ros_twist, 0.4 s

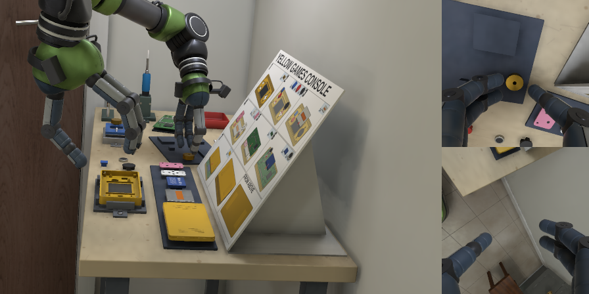R 455 -121 189, 44 10 -89, 90 -3 44, 59, tips 0 -38 145, 12 38 147, -12 38 147. L 424 497 42, 0 0 -100, 58 -82 0, 31, tips 0 25 146, 12 -23 146, -12 -23 146. Base. Camera 761 -966 443, -17 95 -26, 97 20 9

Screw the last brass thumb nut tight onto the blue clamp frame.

right_twist: {linear: {x: 0.000, y: 0.000, z: 0.000}, angular: {x: 0.00, y: 0.00, z: 0.00}}
right_gripper: {position: 0.059}
right_thumb: {thumb_x: 0.000, thumb_y: 0.000, thumb_z: 0.000}
right_index: {index_x: 0.000, index_y: 0.000, index_z: 0.000}
right_middle: {middle_x: 0.000, middle_y: 0.000, middle_z: 0.000}
left_twist: {linear: {x: 0.001, y: 0.001, z: -0.033}, angular: {x: 0.00, y: 0.00, z: 0.00}}
left_gripper: {position: 0.030}
left_thumb: {thumb_x: 0.000, thumb_y: 0.000, thumb_z: 0.000}
left_index: {index_x: 0.000, index_y: 0.000, index_z: 0.000}
left_middle: {middle_x: 0.000, middle_y: 0.000, middle_z: 0.000}
cmd_vel: {linear: {x: 0.000, y: 0.000}, angular: {z: 0.000}}
